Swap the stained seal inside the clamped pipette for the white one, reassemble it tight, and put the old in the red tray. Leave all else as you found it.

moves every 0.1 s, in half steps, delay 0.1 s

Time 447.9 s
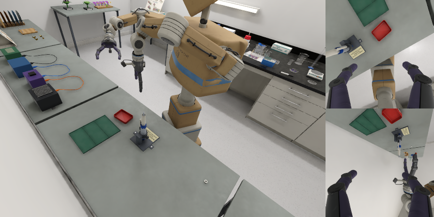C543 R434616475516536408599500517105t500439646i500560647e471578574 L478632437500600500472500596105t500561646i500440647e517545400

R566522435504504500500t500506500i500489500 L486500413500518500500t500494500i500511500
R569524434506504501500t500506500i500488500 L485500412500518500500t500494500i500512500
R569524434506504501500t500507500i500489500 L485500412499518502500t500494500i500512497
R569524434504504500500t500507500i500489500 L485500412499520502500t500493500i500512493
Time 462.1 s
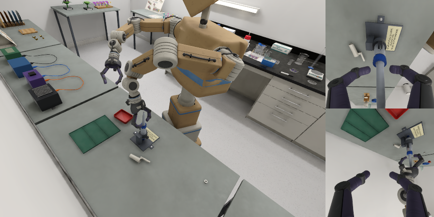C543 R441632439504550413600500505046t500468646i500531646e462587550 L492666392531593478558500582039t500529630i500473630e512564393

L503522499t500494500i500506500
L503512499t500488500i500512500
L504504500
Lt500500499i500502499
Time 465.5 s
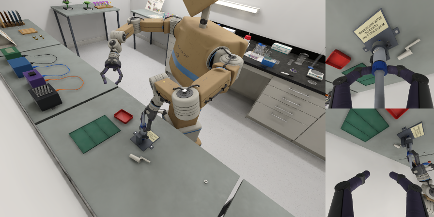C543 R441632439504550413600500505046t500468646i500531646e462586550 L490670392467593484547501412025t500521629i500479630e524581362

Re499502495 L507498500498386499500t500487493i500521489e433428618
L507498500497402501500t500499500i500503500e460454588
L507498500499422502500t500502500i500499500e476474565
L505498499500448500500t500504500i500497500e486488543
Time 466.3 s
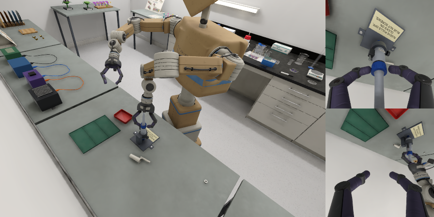C543 R441632439504550413600500505046t500468646i500531646e462587550 L491670392492593464598500479038t500528630i500473631e514569382

L503498499500580500500
L503498499500604500500i500501500e529492436
L503498499502614501500e547506405
L504498498502618501500
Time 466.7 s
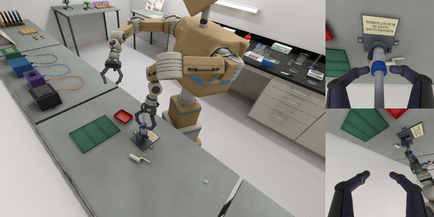C543 R441632439504550413600500505046t500468646i500531646e462587550 L491670392473593474568499427040t500528630i500472631e519568370

L504496498500616500500
L503496499500616500500
L502496501502616501500
L502498501502620501500e583532426
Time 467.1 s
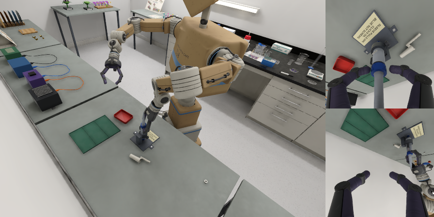C543 R441632439504550413600500505046t500468646i500531646e462587550 L491670393464593502494500400039t500528630i500472631e535569350

L502498501502626501500e563538449
L501498498502628501500
L500496500502628501500
L501498503499628502500e458496528
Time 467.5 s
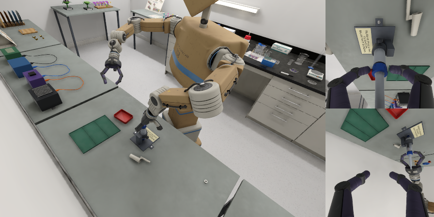C543 R442631438504550413600500505046t500468646i500531646e462586550 L491670393478593530420500441039t500528630i500472631e542573344

L501496503499628502500
L502496504500628500500e422494570
L503494502500628500500e416498583
L503498502500628500500e414506598
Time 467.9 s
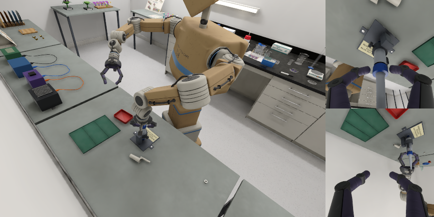C543 R441632439504550413600500505046t500468646i500531646e462587550 L492670393509593536403500525039t500528630i500472631e528572356

L502498504500628500500e420514613
L502496504500628500500e428516618
L504498505500628500500
L505498503497626501500e457498605
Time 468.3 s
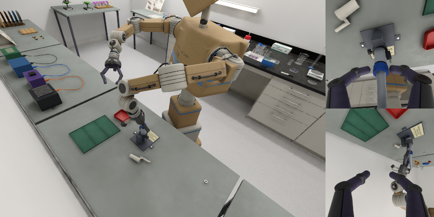C543 R441632439504550413600500505046t500468646i500531646e462587550 L492670393534593516459499591039t500528630i500472631e515573378

L504496500497620501500t500495500i500505500
L505498499498606499500
L504498498500586500500i500505500
L505498499500560500500t500497500i500505500
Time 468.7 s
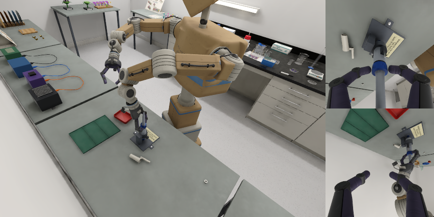C543 R441632439504550413600500505046t500468646i500531646e462587550 L492670393535593486537500593032t500524630i500476631e511569391

L505498499500536500500i500504500
L504498498500518500500t500498500i500500499
Lt500498498i500507496
Lt500489494i500520489
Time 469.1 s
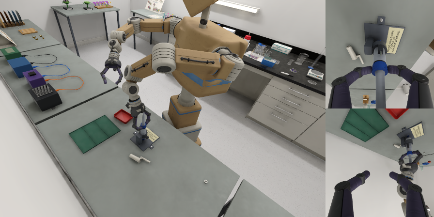C543 R441632439504550413600500505046t500468646i500531646e462587550 L492670392531593478558500581029t500523630i500477631e511568393

Lt500482489i500530480
L504498500500498500500t500483490i500528482
L504496500499490502500t500483491i500527484
L504496500499476502500t500485492i500525486
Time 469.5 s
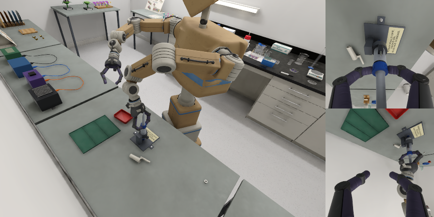C543 R441632439504550413600500505046t500468646i500531646e462587550 L492670392531593478557500582026t500522629i500480630e511568393

L503496499502454501500t500486493i500523487
L503498499502432501500t500488494i500521489
L503498499500406500500t500489495i500519491
L503498499500388500500t500491495i500517492
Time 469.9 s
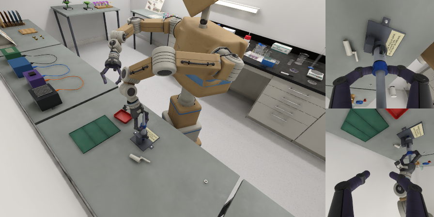C543 R441632439504550413600500505046t500468646i500531646e462587550 L492670393536593492523500597025t500522629i500480630e512572387

L504498498500378500500t500492496i500515493
L505498499500374500500i500514493
L505498499500372500500t500493497i500513494
L504498498500372500500
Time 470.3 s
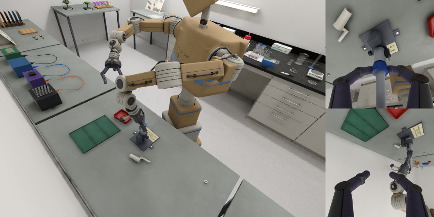C543 R441632439504550413600500505046t500468646i500531646e462587550 L492670394531593521443500582026t500522629i500480630e520577366

L504498498500372500500
L504498498500372500500
L504498498500372500500
L504498498502372501500
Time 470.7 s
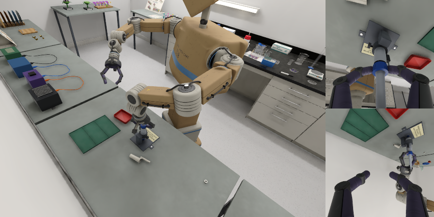C543 R441632439504550413600500505046t500468646i500531646e462587550 L491670394502593537400500505026t500523630i500480630e539586347

L504498498502374501500
L505498496500372500500e543520479
L505498496500374500500
L505498496500374500500
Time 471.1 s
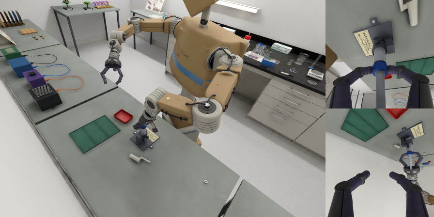C543 R441632439504550413600500505046t500468646i500531646e462587550 L491669394473593525433500426026t500522630i500480631e548590341

L506498497500378500500i500513494
L505498499500386500500e423498552
L504498500500388500500e398464575
L506498501498390499500e386432595
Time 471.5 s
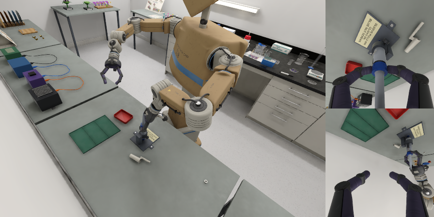C543 R441632439504550413600500505046t500468646i500531646e462587550 L490669393463593497510501401026t500522630i500479631e535589351

L507498500498388499500e392414613
L507498500498384499500e410418621
L506498497498388499500e434428619
L506496497498402499500e459450594
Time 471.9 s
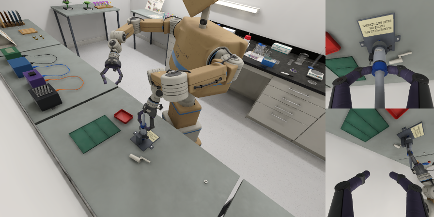C543 R441631439504550413600500505046t500468646i500531646e462586550 L490669392477593471579501439026t500522629i500479631e516573374

L506496497498426499500t500496498i500508497e477480563
L505498499498448499500t500499500i500501500
L505498499500476500500t500502500i500498500
L505498499500502500500t500504500i500497500
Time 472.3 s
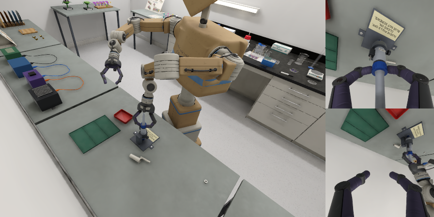C543 R441632439504550413600500505046t500468646i500531646e462586550 L491669392493593463598500482027t500522630i500478631e513570382

L505498499500528500500t500507501i500495500
L504498500500554500500t500505500i500495499
L503498499500580500500i500496499e515482467
L504498498500602500500i500499500
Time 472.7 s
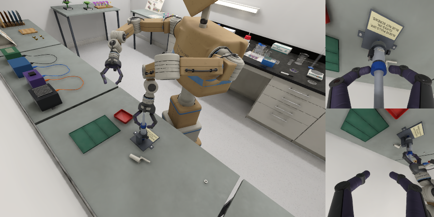C543 R441632439504550413600500505046t500468646i500531646e462587550 L491669392484593466591500458039t500528630i500473631e515568378

L503498499500616500500e548498407
L503498499502618501500i500501500
L504498498500614500500
L503496499500618500500
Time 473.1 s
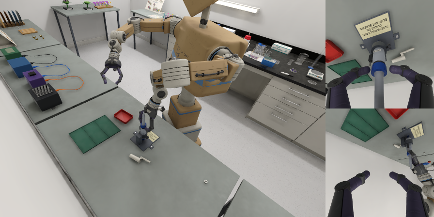C543 R441632439504550413600500505046t500468646i500531646e462587550 L491670392465593487534500406040t500528630i500472631e526569359

L502496501500616500500
L502498501502620501500e582530428
L500498500502626501500e562532450
L501498498502628501500
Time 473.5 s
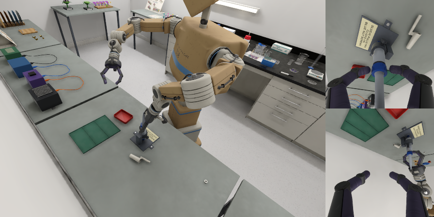C543 R442632439504550413600500505046t500468646i500531646e462587550 L491670393467593517454500411039t500528630i500472630e542573344

L500496500502628501500
L501496503500630500500e458496528
L503496502500628500500
L502496504500630500500e422500565
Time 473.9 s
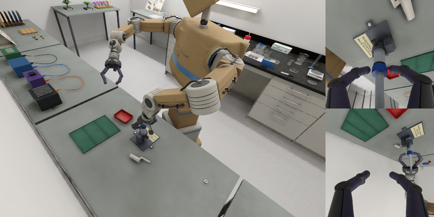C543 R441632438504550413600500505046t500468646i500531646e462587550 L491670393493593537402500481039t500528630i500472630e536572349

L502496501500628500500
L502498504500628500500e413508600
L501496503499626502500e423516608
L504498505500626500500e430516614
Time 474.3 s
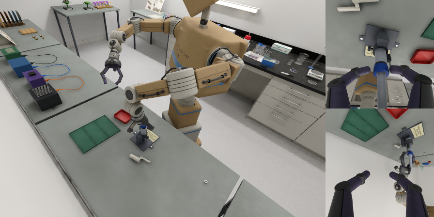C543 R441632439504550413600500505046t500468646i500531646e462587550 L492670393524593528424500565039t500528630i500472630e520573367

L507498504500624500500e446506612
L505498503500626500500e459494608
L504496500499622502500t500495500i500505500
L504496500497608501500
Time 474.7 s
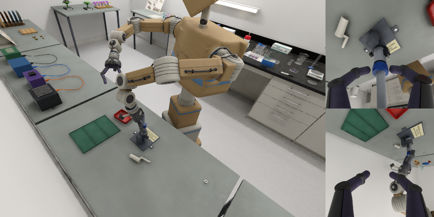C543 R441632439504550413600500505046t500468646i500531646e462587550 L492670393537593500502499600039t500528630i500473630e512571386

L505498499498586499500i500505500
L504498498500560500500t500497500i500505500e496494523
L504498498500536500500i500501500
L504498498500518500500t500503500
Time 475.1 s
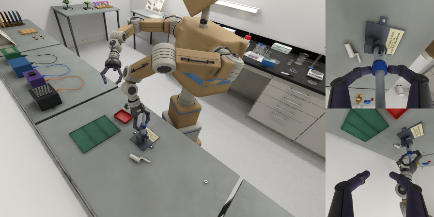C543 R441632439504550413600500505046t500468646i500531646e462586550 L492669392532593480554500584029t500523630i500478631e511568392

Lt500494496i500513493
Lt500485492i500526485
L504498500t500478488i500532478
L504496500502498501500t500482491i500528482
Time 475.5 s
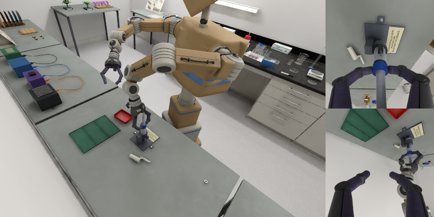C543 R441632439504550413600500505046t500468646i500531646e462587550 L492669392531593478558500581026t500523629i500480629e511568393

L504496500500488500500i500527484
L504498500500476500500t500485492i500525485
L504498500499454502500t500486493i500523487
L503498499499432502500t500488494i500521489
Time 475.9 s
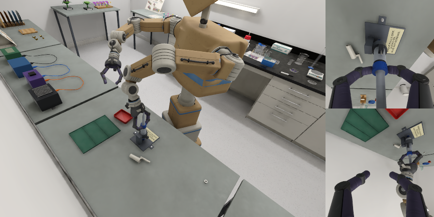C543 R441632439504550413600500505046t500468646i500531646e462586550 L492669392533593482548500587025t500522629i500480630e511569391

L503498499500406500500t500489495i500519491
L503498499500390500500t500490495i500517491
L503498499500378500500t500491496i500516492
L504498498500376500500t500492496i500515493
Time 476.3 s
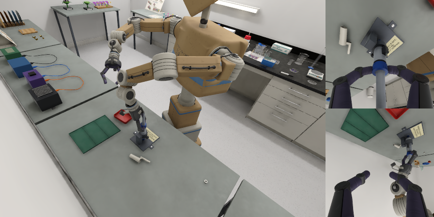C543 R441632439504550413600500505046t500468646i500531646e462587550 L492669393537593506483500598026t500522629i500480630e514575378

L504498498500372500500
L504498498500372500500i500514494
L504498498500372500500t500492497
L504498498500372500500i500513494
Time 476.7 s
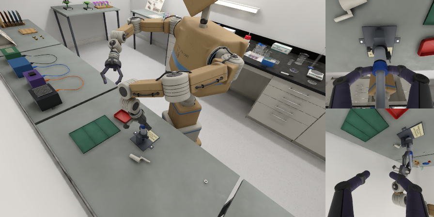C543 R441632439504550413600500505046t500468646i500531646e463587550 L492669394519593532413500549026t500522629i500480630e529581355

L504498498500370500500
L503498495500374500500
L503498495500370500500
L505498496499372502500
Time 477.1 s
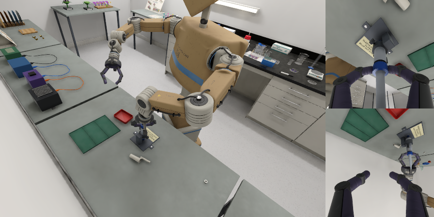C543 R441632439504550413600500505046t500468646i500531646e462587550 L491669394487593534407500463026t500522630i500480630e546589343

L505498496499370502500t500493496
L505498496502372501500i500512494e483514513
L506498497502380501500t500493497
L505498499500388500500e421488551
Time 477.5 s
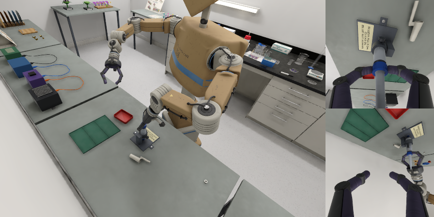C543 R441632439504550413600500505046t500468646i500531646e462587550 L490669393464593511471500404026t500522629i500479631e544592344

L507498500500388500500i500514493e396456574
L507498500500390500500e389426595
L507498500498386499500e391412614
L507498500498382499500t500493496i500515493e409416627
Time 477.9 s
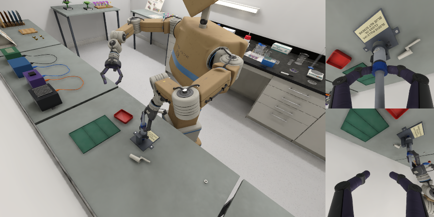C543 R441632439504550413600500505046t500468646i500531646e462587550 L490669393467593484547501412026t500522629i500479630e524580362

L508498498498386499500e434428619
L506496497498400499500e460454592
L505496499498424499500t500496498i500509496e478480557
L507498500500448500500t500499500i500501500e488492537
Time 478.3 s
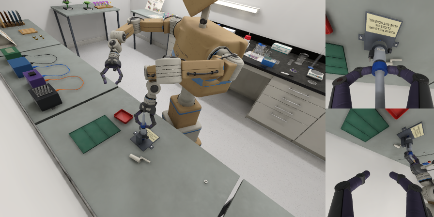C543 R441632439504550413600500505046t500468646i500531646e462587550 L491669392488593465594500467026t500522629i500479630e514570380

L507498500500476500500t500502500i500498500
L505498499500502500500t500504500i500497500e498488511
L505498499500530500500t500507501i500495500
L503498499500556500500t500505501i500495500
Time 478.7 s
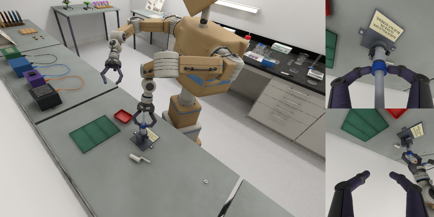C543 R441632439504550413600500505046t500468646i500531646e462587550 L491669392492593464598500479032t500524629i500476631e514568382

L503498499500580500500e516498456
L503498499500602500500i500499500
L504498500500614500500e545514404
L503496499502616501500
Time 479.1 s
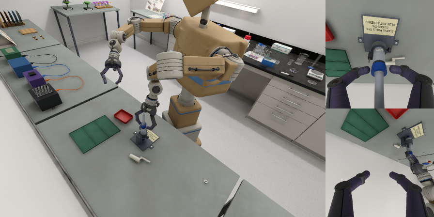C543 R441632439504550413600500505046t500468646i500531646e462587550 L491669392473593475568500427040t500528630i500472631e519567370

L504498498502614501500
L504498498500618500500
L503498499499618502500
L500496500502620501500e580524431
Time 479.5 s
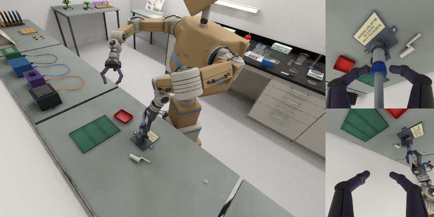C543 R441632439504550413600500505046t500468646i500531646e463586550 L491669393463593502494500400040t500528630i500472631e535570350

L500496500502626501500e564532450
Re497494494 L500496500502630501500
L502496501502628501500
L501496503500630500500e456496532
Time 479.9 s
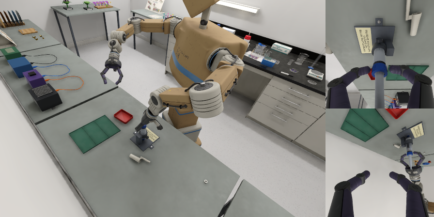C543 R442631438504550413600500505046t500468646i500531646e462585550 L491669393478593530420500440040t500528630i500472631e542572344

L502498504500628500500
L502498504500628500500e422498570
L502496501500628500500e414500586
L503498502500626500500e416508599
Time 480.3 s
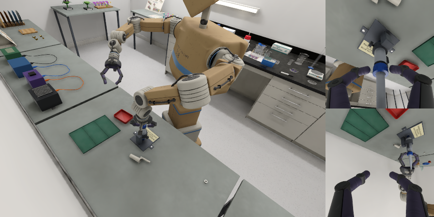C543 R441632439504550413600500505046t500468646i500531646e462586550 L492669393510593536403500526040t500528630i500472631e528572356

L502496504500626500500e421514611
L502496504499626502500e431512613
L505498503500626500500
L503498502500624500500e457496605
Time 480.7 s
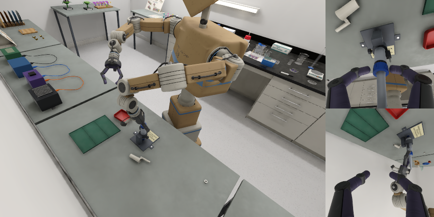C543 R441632439504550413600500505046t500468646i500531646e462586550 L492669393534593516459500591040t500528630i500472631e515573377

L504496500499622502500t500494500i500505500
L505496499499606502500
L505498499498588499500i500505500
L504498498498560499500i500505500
